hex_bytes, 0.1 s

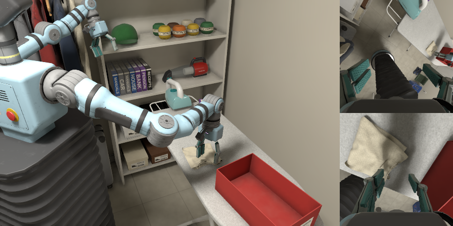R 134 678 789, -3 100 -5, 76 -1 -65, 62. L -318 388 1230, 28 94 -21, 80 -35 -48, 120. Camera 1624, -1 52 86, 100 3 0

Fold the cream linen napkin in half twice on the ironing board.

83A82180080F8388DD8F8800800800800800800000
